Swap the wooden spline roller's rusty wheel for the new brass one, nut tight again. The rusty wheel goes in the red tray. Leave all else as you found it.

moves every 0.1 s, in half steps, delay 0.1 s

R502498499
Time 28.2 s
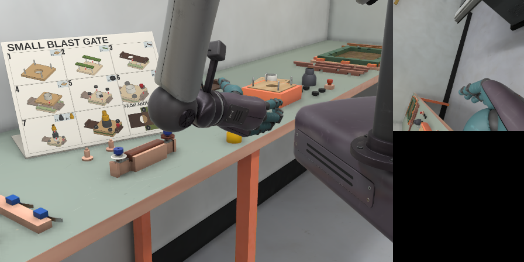C519 R524558474515499599592538486096t515488623i521606624m504606625r487607622l472604602e508467408

hold
Ri501500500r500489501l500498501
Ri502500500m501500500r500458494l502476507
Rm502500500r502436467l506446496
Rm502500500r503448447l507438468
Ri501500500r502475456l504461454
Rl502488462
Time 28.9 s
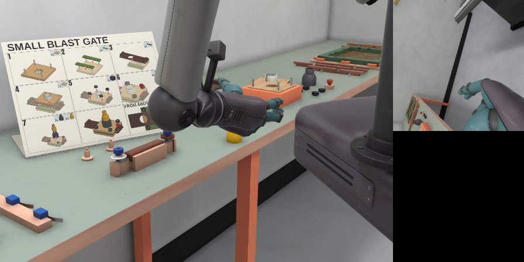C519 R524558474515499599592538486096t515488623i523606624m506606625r490540581l478542588e508467408

Rl500500484
Rr500501495l501500495
hold
R506502502501500504500
R509504505502502509500l500501499
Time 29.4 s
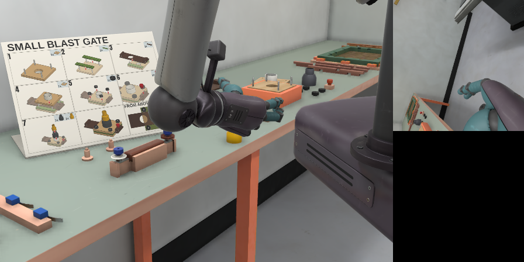C519 R524558474515499599592538486096t515488623i524605624m506606625r490540567l479538560e508467408

R512508510504502516500e499498496
R517512515506504524500e500498492
R519516520506504531500e500496485
R524520525508506540500e502494486
R527522530507508548500e506492487
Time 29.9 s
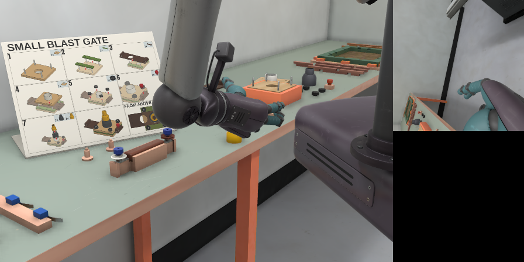C519 R527560476517499599586549486096t515488623i524605624m506606625r490540566l479539560e508467407

R530526533510512555500e506490485
R530526533511514563500e507490483
R531528536512516570500e507488481
R530526535512520576500e508486479
R526524534512522582500e508486479
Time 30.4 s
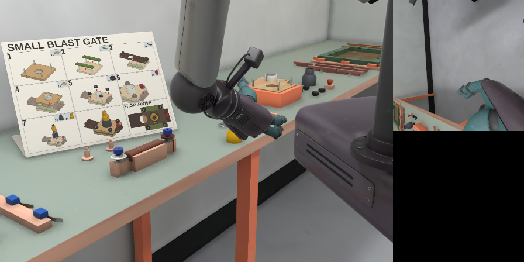C519 R532566483525500597560579484096t515488623i524605624m506606625r490540566l479539560e509465404

R522522533513526587500e508484477
R514516531511528593500e510484478
R508512529510530596500
R499504527507532602500
R492496523506532604500
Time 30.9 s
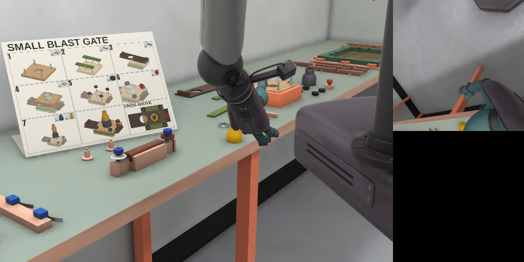C519 R536570489538510592510598485096t515488623i524605624m506606625r490540566l479539560e510463400

R481486517503532607500
R471476513501532606500e514486473
R463466506497530607500e515484475
R454458500493528606500e513488475
R446450491490524603500e511488476
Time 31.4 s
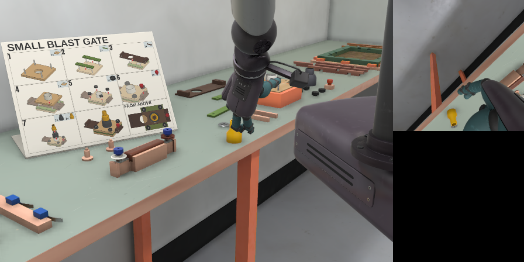C519 R532568492541537583443582493096t515488623i524605624m506606625r490540566l479539560e513459396

R438442483485518600500e507492475
R434436475482512595500e506494477
R433434465479508590500e506496477
R433434456475502582500e506496479
R435436451473498573500e503498480
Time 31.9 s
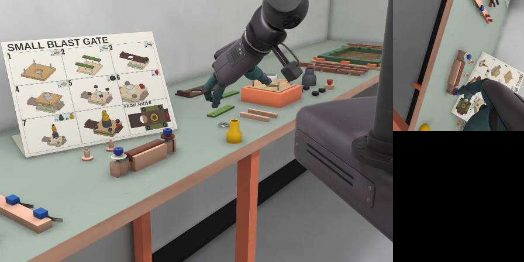C519 R520559489518565574404530497096t515488623i524605624m506606625r490540566l479539560e515457391

R440438448473494567500e500498484
R447440446473492559500e502498484
R453444445475492551500e504502487
R462450450475490543500e502500486
R469458454478490535500e501500490
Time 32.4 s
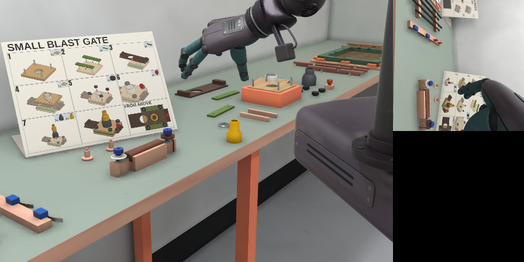C519 R507548478484578561401485494096t515488623i524605624m506606625r490540566l479539560e516457388

R475464462482492528500e500500492
R483472470486494521500e500500494
R491480479492496514500e499500496
Re501500498
hold
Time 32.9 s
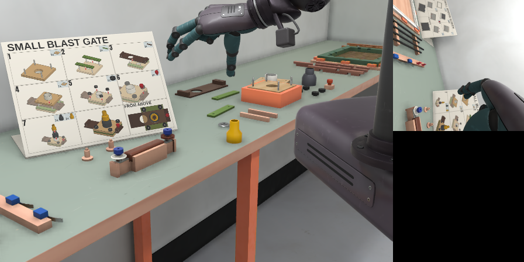C519 R501541471467580550406466492096t515488623i524605624m506606625r490540566l479539560e516457386

hold
R502498499499500502500
hold
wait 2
B504498500
B511495500
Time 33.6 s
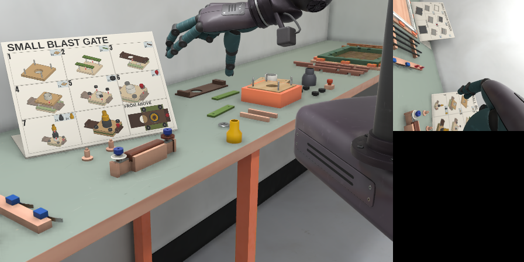C519 R501541470465580549407465492096t515488623i524605624m506606625r490540566l479539560e517456387

B521491500
B530487500
B538484500
B545481500
B552478500
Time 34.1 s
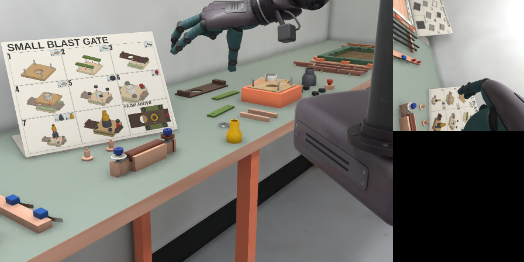C519 R503541485465580549407465492096t515488623i524605624m506606625r490540566l479539560e519456404

B557475500
B562473500
B565472500
B567472501
B567471501
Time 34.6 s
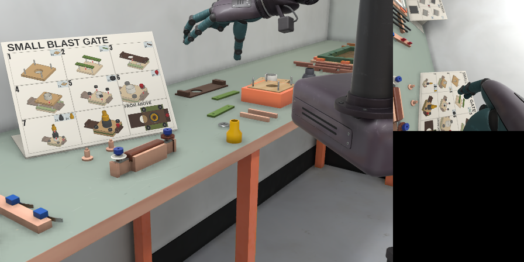C519 R509541518465580549407465492096t515488623i524605624m506606625r490540566l479539560e525456438

B566471500
R502500499 B564472500
B561474500
B557476500
B552478500
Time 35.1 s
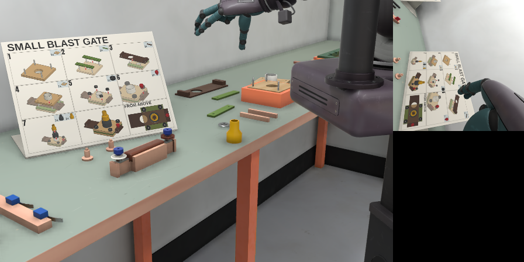C519 R515541554465580549407465491096t515488623i524605624m506606625r490540566l479539560e531456473

B545480500
B537484500
B529487500
B521491500
B512495500
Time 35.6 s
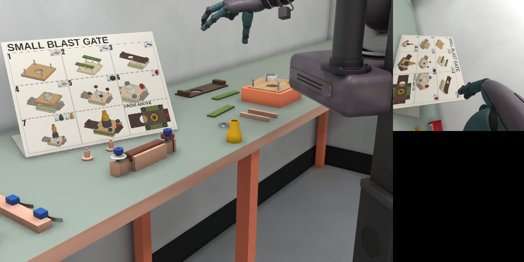C519 R519541576465580549407465491096t515488623i524605624m506606625r490540566l479539560e535456492

hold
hold
hold
hold
hold
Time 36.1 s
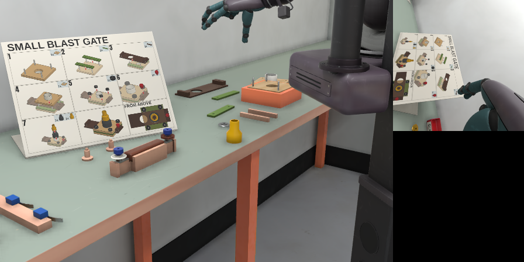C519 R519541577465580549407465491096t515488623i524605624m506606625r490540566l479539560e535456493

hold
hold
R502498499
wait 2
B500500502
B502498509
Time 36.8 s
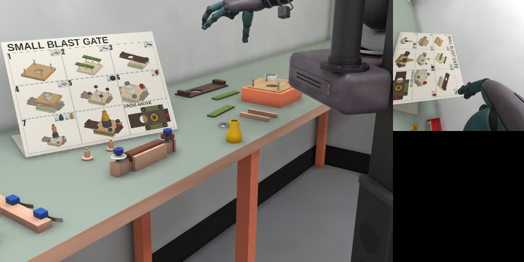C519 R519541578465580549407465491096t515488623i524605624m506606625r490540566l479539560e535456493

B505496520
B508494531
R504500501 B510492542
B513490552
B515489561
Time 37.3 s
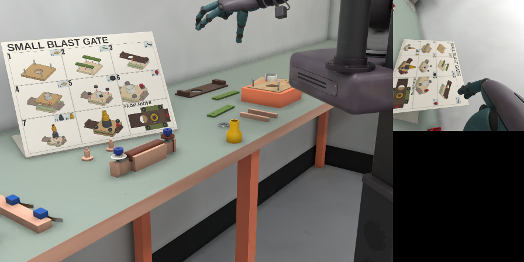C519 R512541573460580545408465482096t515488623i524605624m506606625r490540566l479539560e537456491

B517488568
B518487574
B520485579
B521485582
B521485584
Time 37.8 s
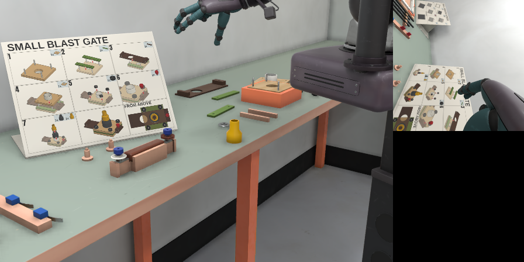C519 R497541558450580534416465459096t515488623i524605624m506606625r490540566l479539560e542456485

B521485584
B521485582
B520486578
B518487573
B516488567
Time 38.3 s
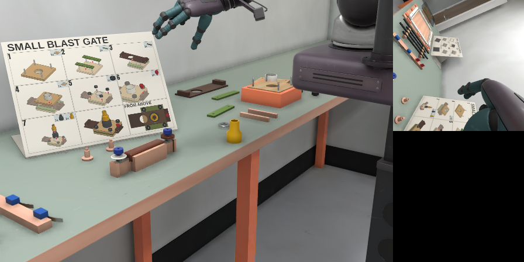C519 R485541538442580518431465437096t515488623i524605624m506606625r490540566l479539560e550456481

B514489559
B512491550
B510493540
B508494530
B505496518
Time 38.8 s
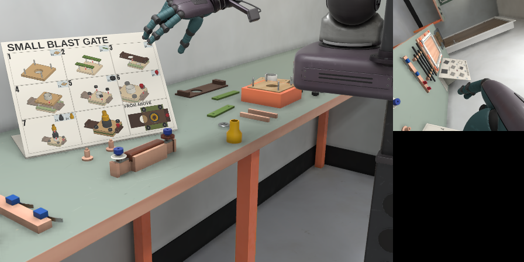C519 R481541523440580507444465425096t515488623i524605624m506606625r490540566l479539560e555456479

B502498508
hold
hold
hold
hold
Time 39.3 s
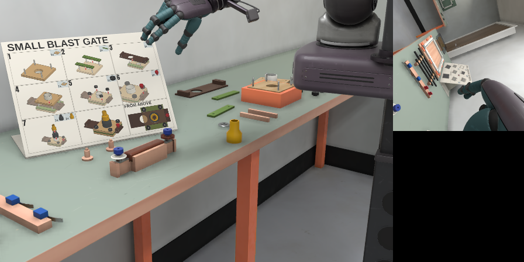C519 R481541522440580506446465424096t515488623i524605624m506606625r490540566l479539560e555456479

R503508505497508497500t500506501i500491501m500493500
R502520509494516492500t500512501i500485501m500488500
R501542513488532484500t500513501i500486501m500488500
R499560518481546478500t500513500i500489500m500488500
R497576524477558473500t500512500i500489500m500488500e489526478
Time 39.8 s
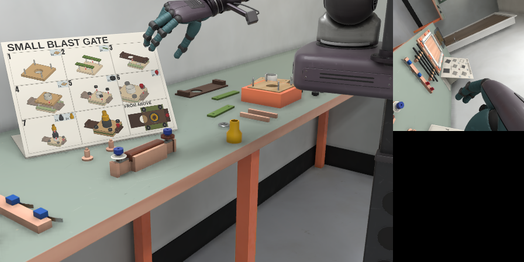C519 R481546523446584509434465433075t515502624i524589626m506593625r490540566l479539560e555458478

R496586528476566468500t500513500i500490500m500488500e488528478
R496590530474570466500t500513500i500489500m500488500e485528481
R495592532474572466500t500511500i500495500m500489500e478524490
R497594532472572465500t500503500i500495500m500495500e471520500
R497594532472572465500t500502500i500497500m500496500e461516512
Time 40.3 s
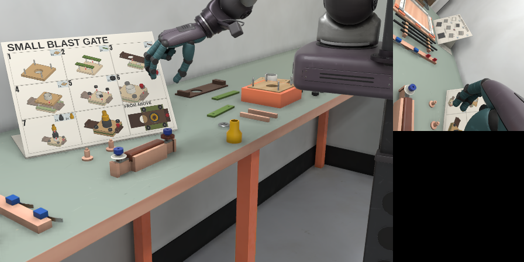C519 R480564529471595512407475475043t515518624i524576626m506575625r490540566l479539560e550462476

R497594532472572465500
R495594532474570466500t501512498i500494499m500493498r500500498l500500498
R496600530477564471500t500504499i500497499m500498499r500500499l501500500
R497604526482552476500t501512498i499494499m500494499r500500498l500500498
R499594518488536484500t499495501i500503500m500503501r500500501l500500501e435556509
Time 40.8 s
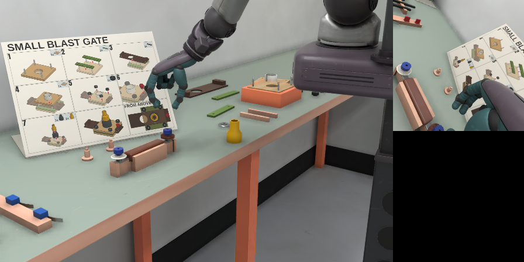C519 R480583534496600503402495520030t516525623i523570625m506571624r490540565l479539559e539466482

R502576509e452558495
R503548505e472544488
Re486526492
hold
hold
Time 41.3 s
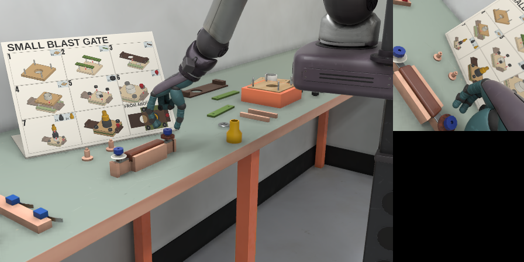C519 R480593535500600500404500529038t515520624i524573625m506573625r490540566l478539559e533473481

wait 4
R504496499
R506496500
hold
R504498501
hold
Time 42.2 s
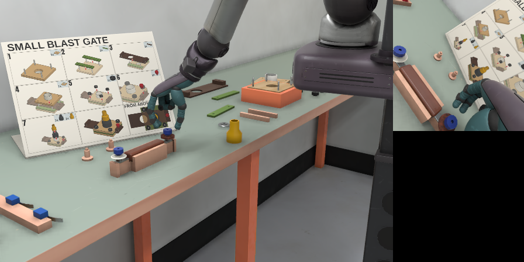C519 R481593535500600500404500529038t515520624i524573625m506573625r490540566l478539559e533473481

hold
R504506501t500506500i500496500m500495500
R504514501
R504520501
R504522501t500504500i500496500m500495500
R504516501t500504500
Rt500504500i500496500m500495500
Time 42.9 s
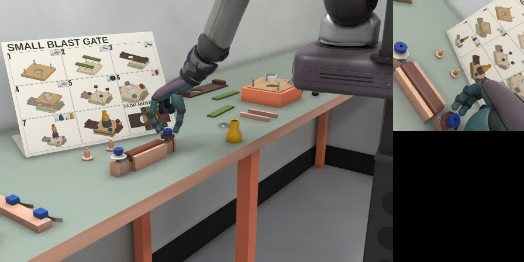C519 R481596535500600500404500529024t515528624i524568625m506566625r490540566l478539559e531477480

Rt500504500i500496500m500495500
Rt500504500m500495500
Rt500504500i500496500m500495500
R502498501500498500500t500499500i500496500m501500500
R502498501500492500500t500499500m500501500e498504499
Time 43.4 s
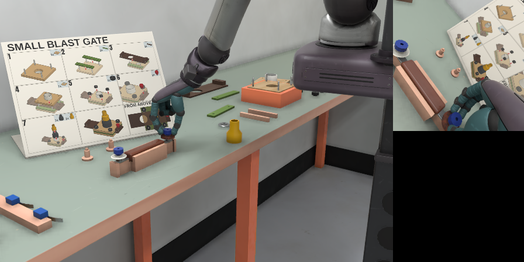C519 R481597535500600500404500529016t515531625i524563625m506561626r490540566l478539559e531477479

R502498501500482500500t501506499i500499500m500497499e493508504
R504500501500468500500t501516495i499496498m499492497r500500497l501500498
R504500501500454500500
R502500501500436500500t501516495i499494498m500492497r500500497l501501497e463520529
R502498501500418500500t501516495i499493498m500491496r500500497l501500497
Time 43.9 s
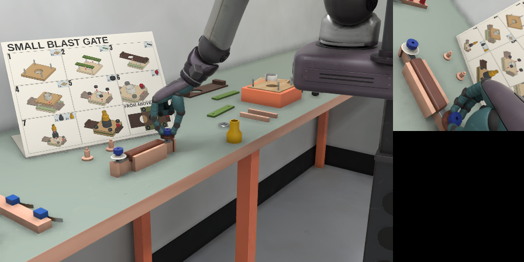C519 R481597535500600501400500508013t517534624i524563625m506560625r490540563l479540557e528479482

R502498501498404499500t499515495r500500497l501500498e445532549
R502498499498394499500t497518493i499491497r500500497l500500498
R502498499498388499500t496521492i499491497m500492496r500500497l500500498e443544555
R502498499498382499500t497523491i498490497m500491496l500500498
R504498499498378499500r500501497l500501498
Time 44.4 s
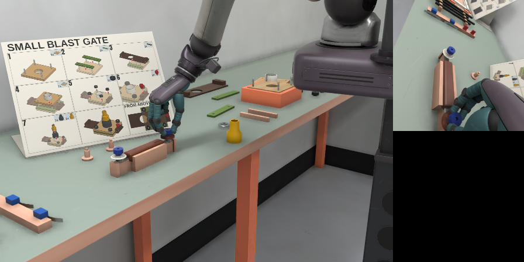C519 R481597535500600501417500444012t515533624i524561624m505560625r490540559l479540554e518486491

R504498499498374499500i498492497l500501498e458548546
R504498501498368499500i499492497
R502498501498364499500e470556525
R502498501498358499500r500501499l500501499
R502498501498354499500
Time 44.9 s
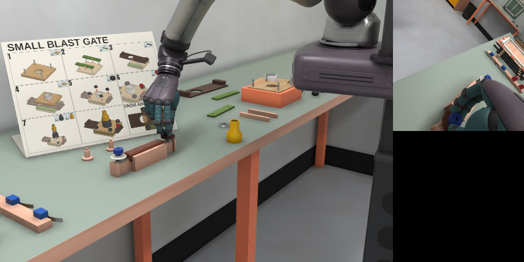C519 R481597535500600500480500402012t514533624i524560624m505560625r490541557l478541552e512493497

R504500501500350500500
R504500499500348500500r499502499e498556477
R504498499500348500500
R502498499501348498500
R502498499501346498500
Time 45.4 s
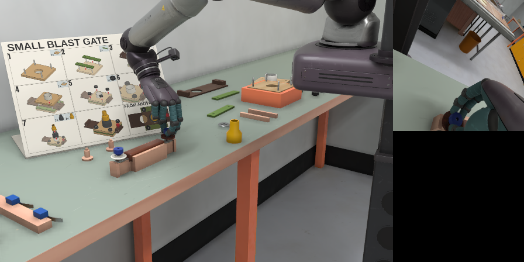C519 R481597535499600500577501436012t514533624i524560624m505560625r490543556l478542551e511504494

R502498499501346498500
R504500501500346500500e554524409
R504498501500350500500
R504498501502366501500
R504498499502388499500
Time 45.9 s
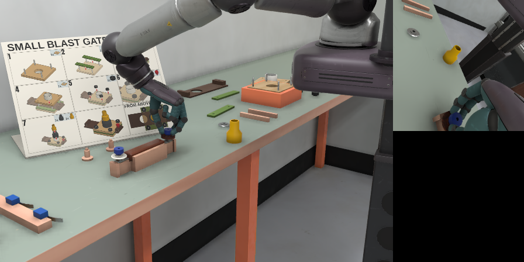C519 R481597535499600499598501519012t514533624i524560624m505560625r490543556l478542551e517508482

R502498501502424499500
hold
hold
hold
R504500501t503523491m500489494
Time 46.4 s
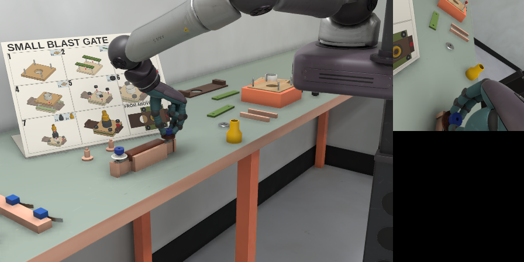C519 R481597535501600500582500557012t514533624i524560624m506560625r490543556l478542551e526508472

hold
Rt502518494i499494498m500491496
R504500501499502502500t500506498i500498499m500497499
R504500501499508502500t500499500i500501500m500501500
R504500501499530502500t500497500i500503500m500503500
R502500501499556502500t500496500i500505500m500505500
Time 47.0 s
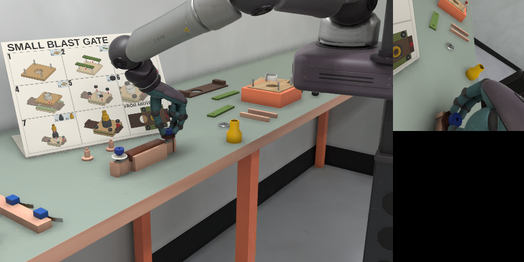C519 R481597535500600500584500554016t514531624i524562624m506561625r490543556l478542551e525508472

R502500501499594502500t500493500i500509501m500508500r500498504l501498502
R501500502500624500500t501494500i500507501m500506500r500499504l501497503
R501498502500646500500t501497500i500502501r500498507l501498506e432498595
R501498502498656499500r500500504
R502496501498660499500r500500504l500500503
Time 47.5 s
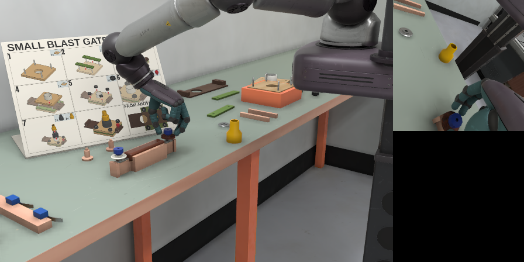C519 R481597535500600501600501492030t515524624i524569625m506569625r490541561l479539555e517508483

R502496499498662499500r500500502l500500502
R501496498498662499500r500500502
R500496500498664501500m501500500l501500502e488456542
R500496500498662501500r500500501
R502498501498660501500r500499501
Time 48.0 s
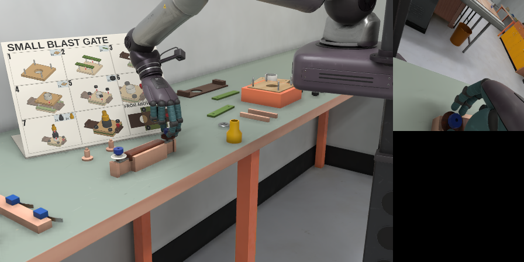C519 R481597535500600500532500405029t515525624i524568626m506569625r490541565l479539559e510500497

R502498501498654499500
R503498503498648499500r500499501e524446482
R503498503500642500500
R505498504500636500500
R506496502500632500500e547452451
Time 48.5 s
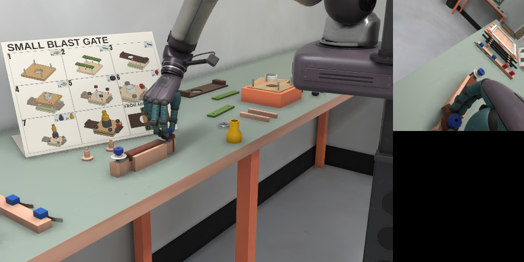C519 R480597535500600500447500415029t515525624i524568626m507569625r490540566l479539559e513492496

R505496504500626500500
R506498502500624500500
R504498501500620500500e564462435
R504498501500612500500
R504498499502596501500
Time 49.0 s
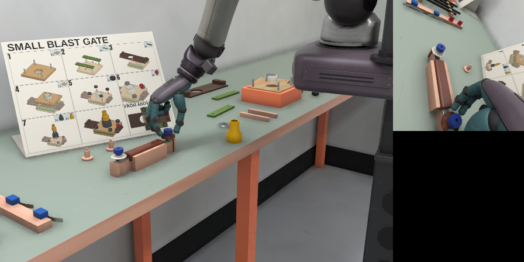C519 R481597535501600499402500482029t515525624i524568626m507569625r490540566l479539559e522482487

R504498499502568501500
R504498499
hold
hold
hold
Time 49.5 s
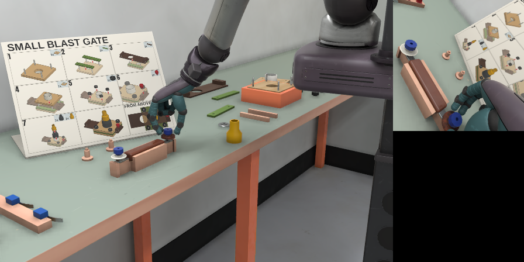C519 R481597535500600500402500519029t515525624i524568626m507569625r490540566l479539559e530478480

hold
R502500501t500505500i500494500m500495500
R502500501500498500500
R502500501500496500500i500494500m500495500
R502500501500490500500t500504500i500494500m500495500
R502500501499470502500t500504500i500494500m500495500e483514508
